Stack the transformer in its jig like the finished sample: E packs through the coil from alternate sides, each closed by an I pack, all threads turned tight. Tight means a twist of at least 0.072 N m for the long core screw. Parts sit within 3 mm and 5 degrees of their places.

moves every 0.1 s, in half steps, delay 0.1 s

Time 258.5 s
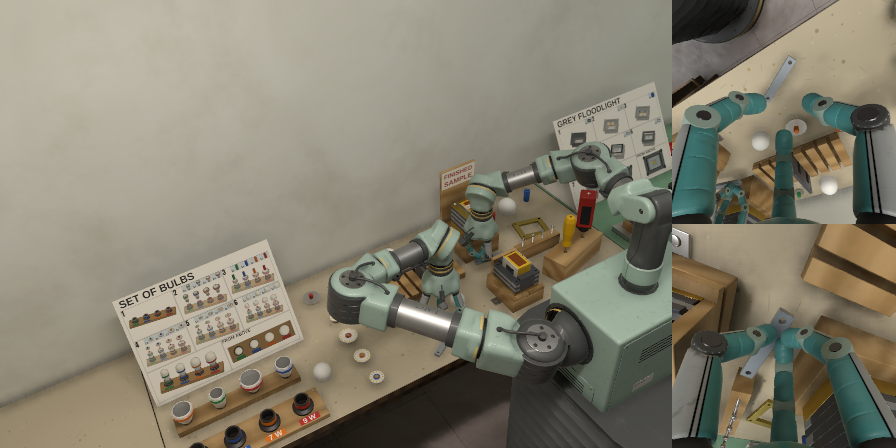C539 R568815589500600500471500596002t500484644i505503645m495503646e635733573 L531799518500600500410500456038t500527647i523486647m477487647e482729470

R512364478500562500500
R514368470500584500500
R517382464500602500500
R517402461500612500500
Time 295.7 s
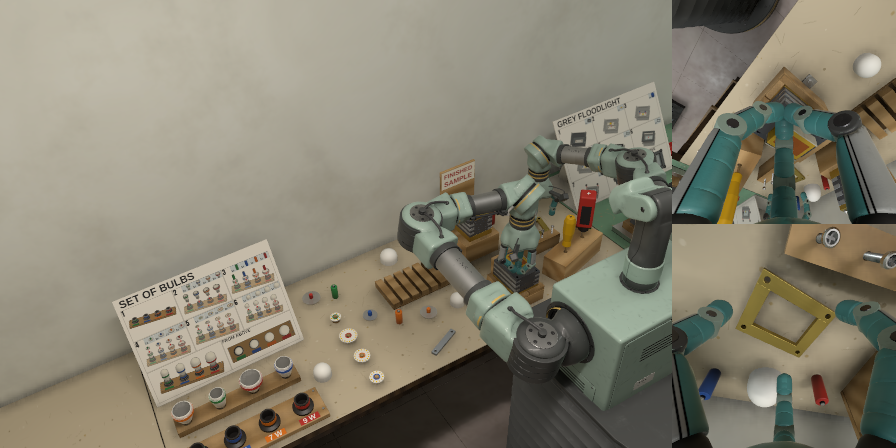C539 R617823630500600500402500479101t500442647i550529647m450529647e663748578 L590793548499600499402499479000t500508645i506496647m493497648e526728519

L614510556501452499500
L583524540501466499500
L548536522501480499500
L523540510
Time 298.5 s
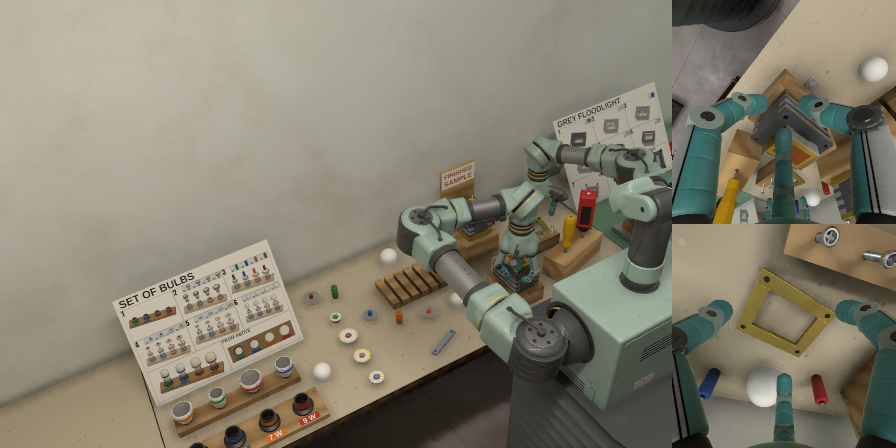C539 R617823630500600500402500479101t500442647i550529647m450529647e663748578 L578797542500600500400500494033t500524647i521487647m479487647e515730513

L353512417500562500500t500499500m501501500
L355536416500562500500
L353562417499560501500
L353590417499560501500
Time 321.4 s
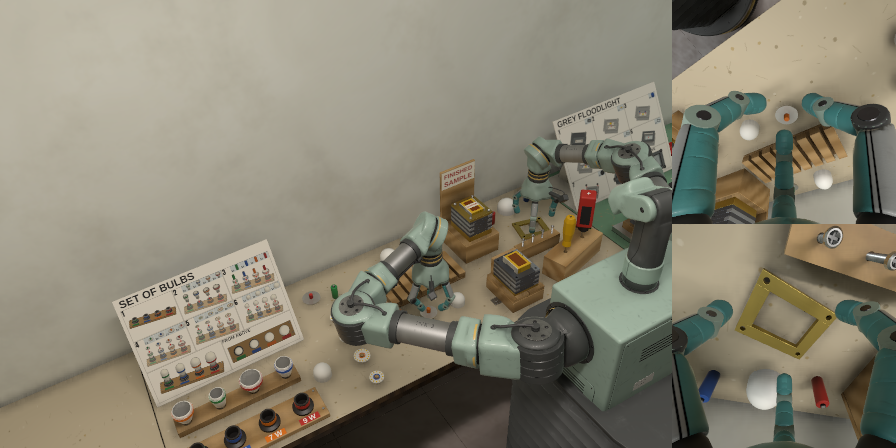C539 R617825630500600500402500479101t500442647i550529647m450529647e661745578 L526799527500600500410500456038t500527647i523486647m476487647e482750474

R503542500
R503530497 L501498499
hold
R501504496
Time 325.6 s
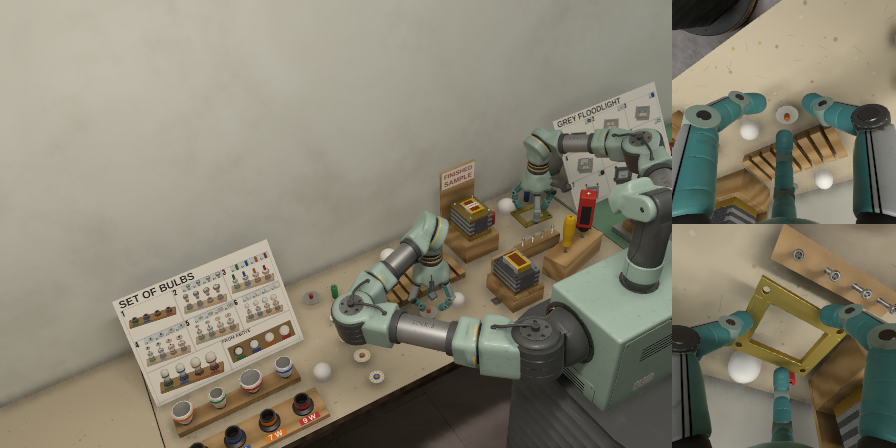C539 R612804618500600500415500448071t500461646i541520647m458520647e667731577 L526799527500600500410500456038t500527647i523486647m476487647e482750474

R448374374500402500500
R447394371500402500500
R446418372499400499500
R447448371499400499500
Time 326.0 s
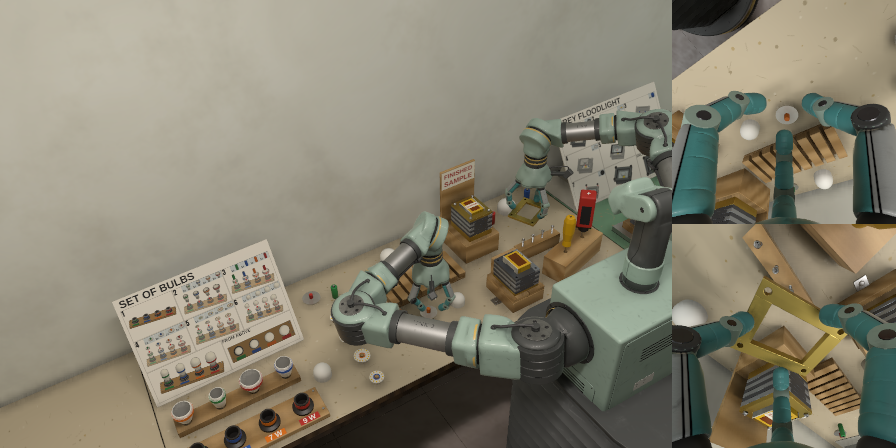C539 R605790602499600501446500416071t500461645i541520647m458520647e669718574 L526799527500600500410500456038t500527647i523486647m476487647e482750474

R446472372499400499500
R446488372500400500500
R446494372500400500500
R449498375500404500500
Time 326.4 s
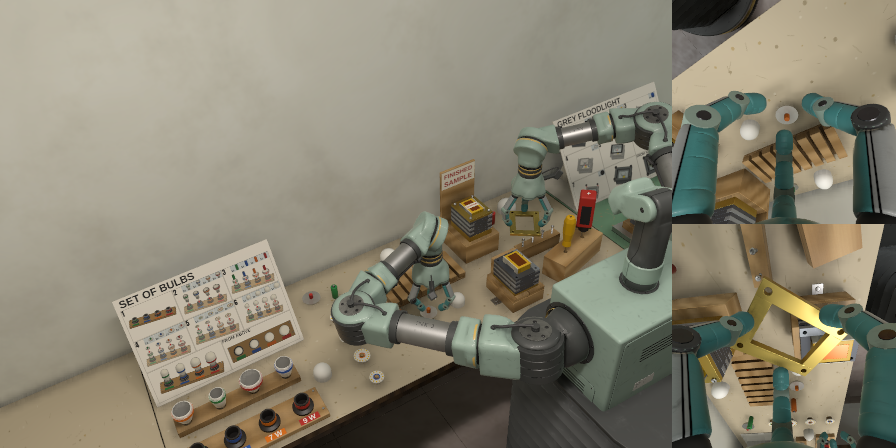C539 R596787583500600501495501400071t500461645i541520647m458520647e665714573 L526799527500600500410500456038t500527647i523486647m476487647e482750474

R451504382499410499500e443488494
R460524404499426501500e448502498
R471544428499444501500
R485552457499466501500
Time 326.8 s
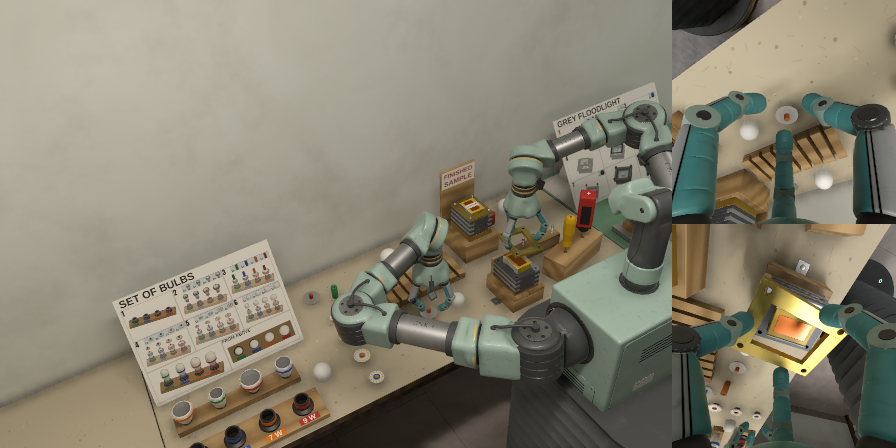C539 R589790567500600501537501407071t500461645i541520647m458520647e657712572 L526799527500600500410500456038t500527647i523486647m476487647e482750474

R495548476
R500532492
hold
hold
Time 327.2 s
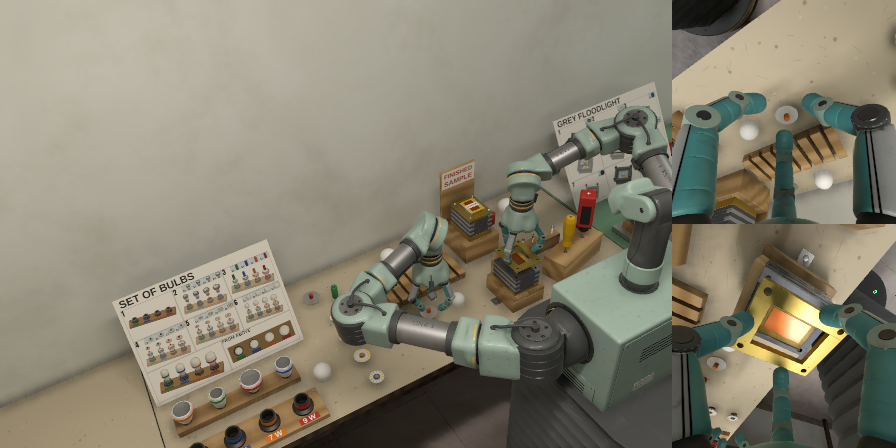C539 R588796565500600500544500410071t500461645i541520647m458520647e655716573 L526799527500600500410500456038t500527647i523486647m476487647e482750474

R503498497
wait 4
R503498500
R504498501
hold
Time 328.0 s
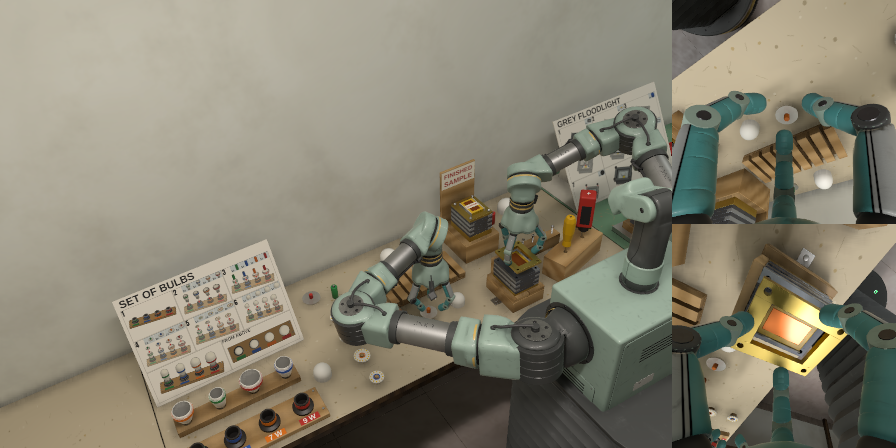C539 R588796565500600500544500410071t500461645i541520647m458520647e655716574 L526799527500600500410500456038t500527647i523487647m476487647e482750474

hold
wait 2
R501498499
R500500500499500499500
R499502501497498497500
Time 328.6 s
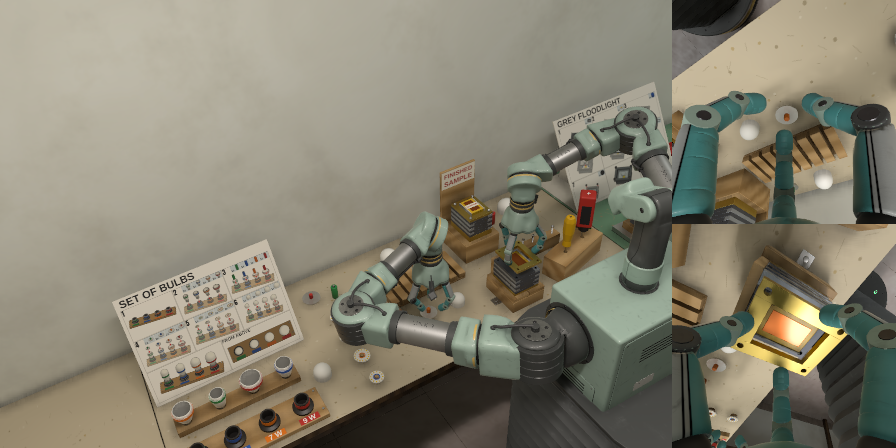C539 R588797565500600500544500410071t500461645i541520647m458520647e655716574 L526799527500600500410500456038t500527647i523486647m476487647e482750474

R500506503
R500510503497498497500
R501512501
R500512500
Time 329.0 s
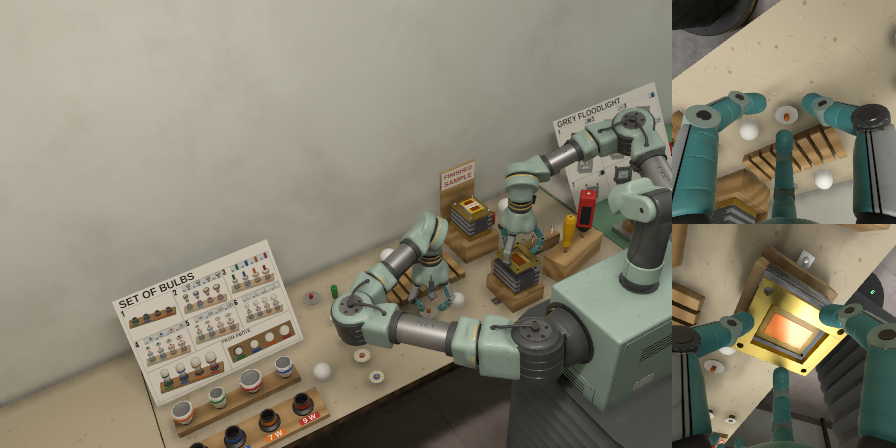C539 R588798566501600498544498410071t500461645i541520647m458520647e654718574 L526799527500600500410500456038t500527647i523486647m476487647e482750474

R501512499
R501512499
R501514499
R503514497
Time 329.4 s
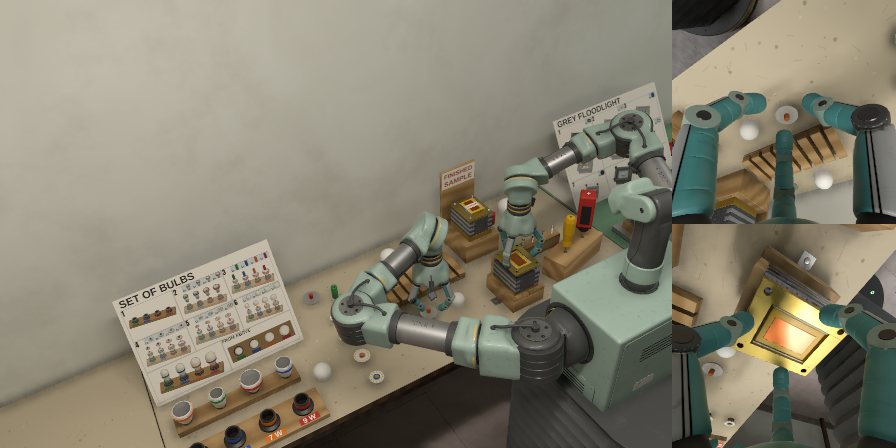C539 R588800566501600498545498410071t500461645i541520647m458520647e654719574 L526799527500600500410500456038t500527647i523486647m476487647e482750474

R503514497
R503512497
hold
R503504500
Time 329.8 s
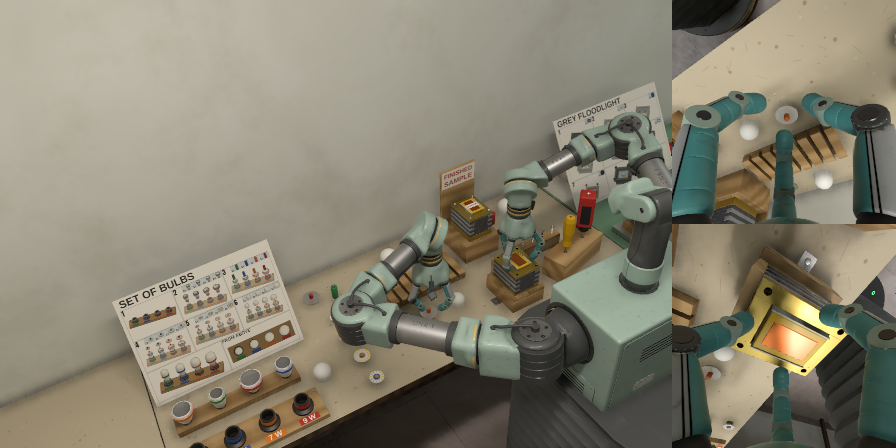C539 R588803566501600498545498410071t500461645i541520647m458520647e653720575 L526799527500600500410500456038t500527647i523487647m476487647e482750474

hold
hold
R501498499
R501498499500500500500
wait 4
Rt500506499i483494497m517494497
Rt500498500i491499499m509499499
Rt500487501i503505500m498505500
Rt500482501i508509500m493508500
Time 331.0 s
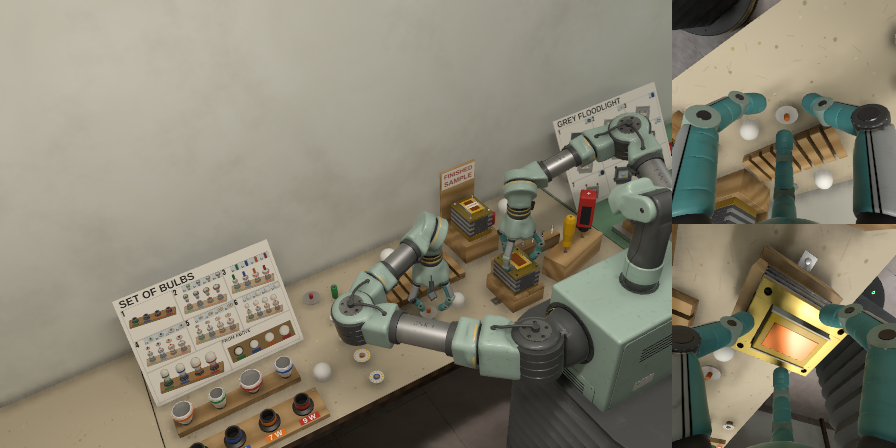C539 R588803566501600498545497411072t500461645i541520647m458520647e653721575 L526799527500600500410500456038t500527647i523487647m476487647e482750474

Rt500483501i510509500m492509500
Rt500492500i507505500m494505500
hold
hold
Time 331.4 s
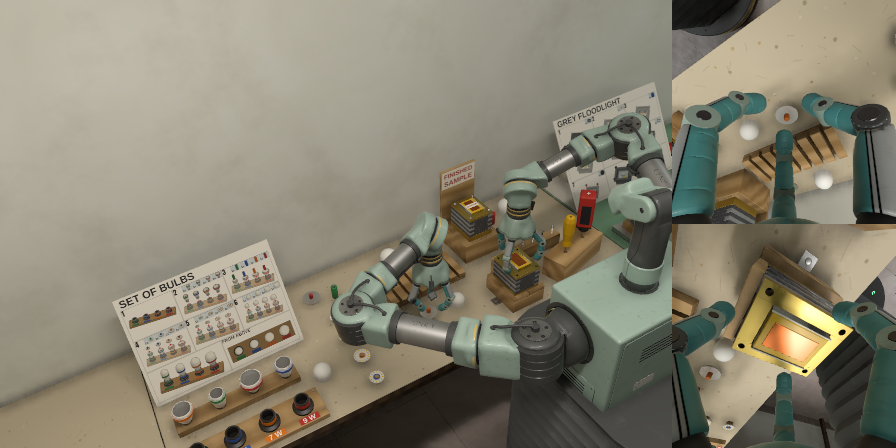C539 R588803566501600498545497411098t500443646i549529647m451529647e653721575 L526799527500600500410500456038t500527647i523486647m476487647e482750474

hold
R503496500
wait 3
R501490499
R501482499
R501470499
R503464497
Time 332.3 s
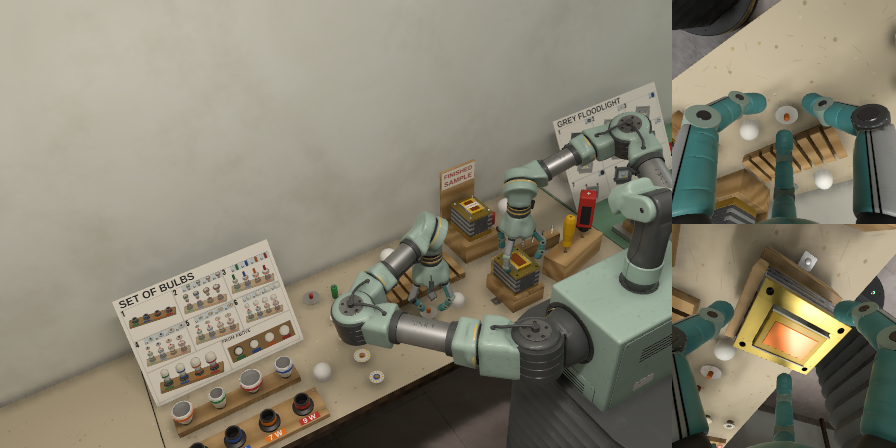C539 R588800566501600498545498411098t500443646i549529647m451529647e654719574 L526799527500600500410500456038t500527647i523486647m476487647e482750474

R503466497
R503472497
hold
hold
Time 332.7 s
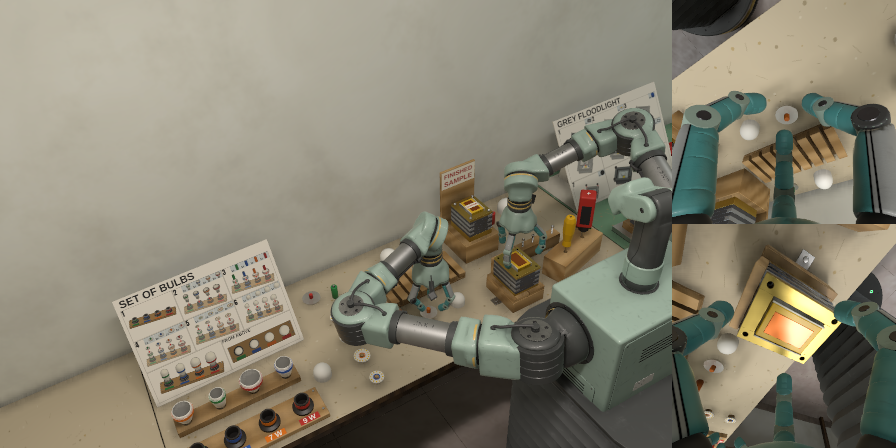C539 R588797566501600498545498411098t500443646i549529647m451529647e654717574 L526799527500600500410500456038t500527647i523487647m476487647e482750474

hold
hold
R503488500t500504500i498499500m502499500
R503480500t500512500i491495500m509494500
R506480505500494500500t500512500i490494500m510494500
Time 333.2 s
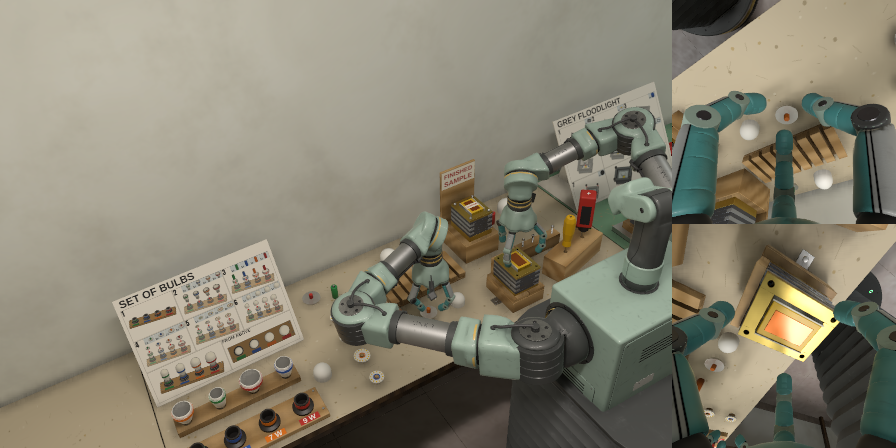C539 R588795566501600498545497411092t500447647i547527647m453527647e655716573 L526799527500600500410500456038t500527647i523486647m476487647e482750474

R513484515500486500500t500509500i490494500m510494500
R529492543501464501500t500511500i490494500m510494500
R546496574501442501500t500511500i490494500m510494500
R563500606501418501500t500512500i489494500m511494500
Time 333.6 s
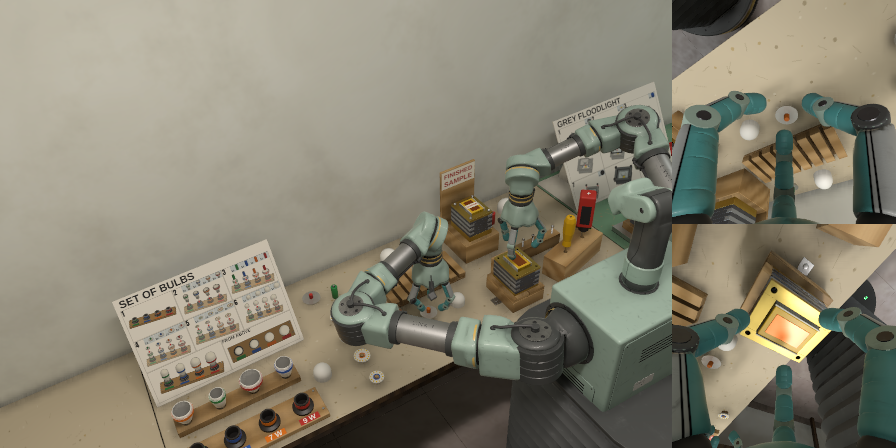C539 R591794571501600498557498418063t500462647i535520647m465520647e658715573 L526799527500600500410500456038t500527647i523486647m476487647e482750474

R578506628501400501500t500512500i489494500m511494500
R584526639503390503500t500512500i489494500m511494500
R586552641502388504500t500512500i489494500m511494500
R576578624503402503500t500502499i497498499m503498499
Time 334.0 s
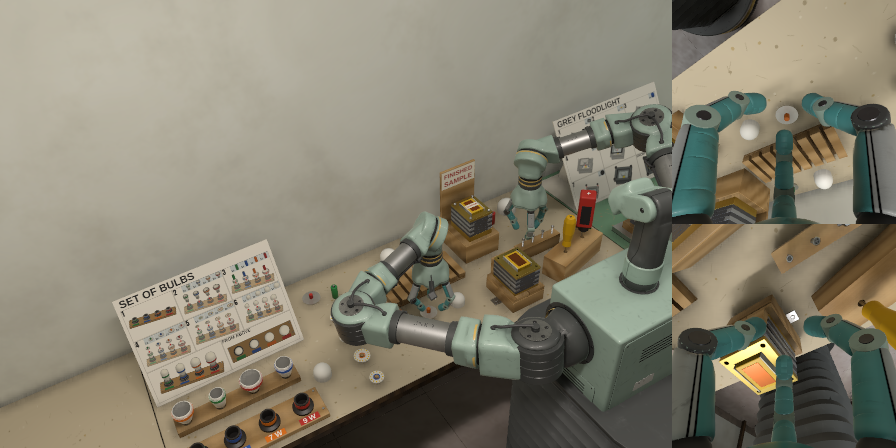C539 R602797591500600499590499457034t500477647i522513647m478513647e668718574 L526799527500600500410500456038t500527647i523486647m476487647e482750474

R563594601501420501500t500506497i491495496m509495496
R541586565501446501500t500501499i498499499m502499499
R524568536501468501500t500506499i493496498m507496498
R512540514t500509498i490494496m510494496
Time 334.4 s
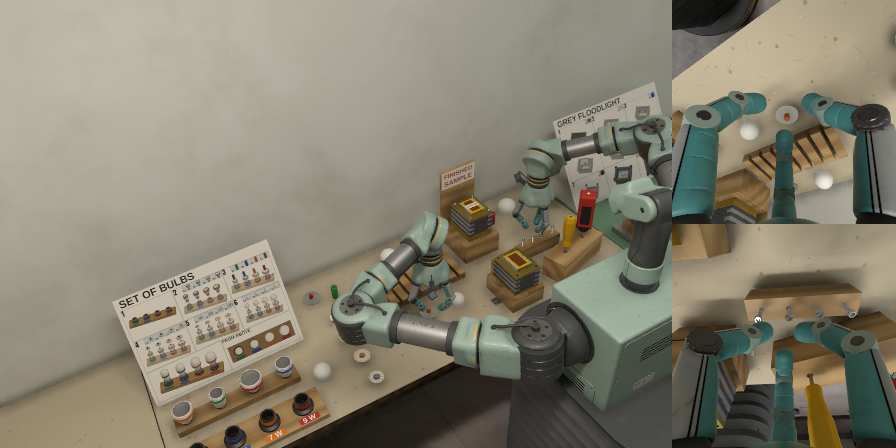C539 R610810604500600499600500491022t500481645i516510645m484510645e671727576 L526799527500600500410500456038t500527647i523486647m476487647e482750474

Rt500511496i486492493m513492493
Rt500497502i503502502m497502502
Ri508504505m492504505
hold
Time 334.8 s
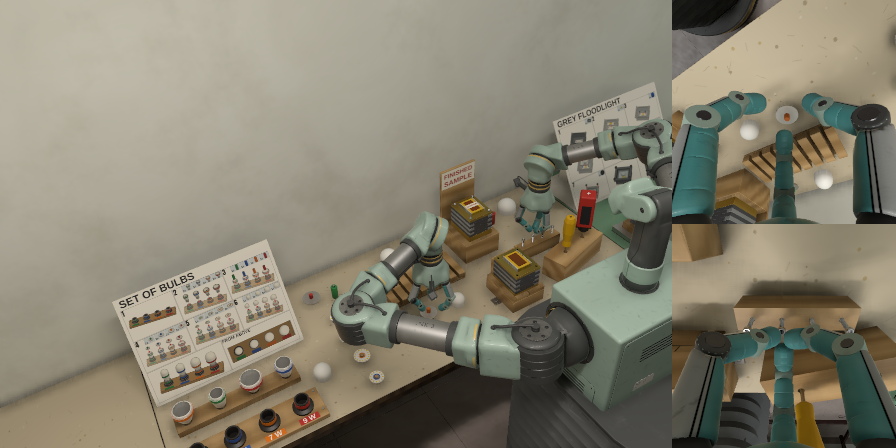C539 R610813604499600500600501493014t500483645i512507644m487507644e671728576 L526799527500600500410500456038t500527647i523486647m476487647e482750474

Ri504502502
hold
hold
R500496497
R498496496
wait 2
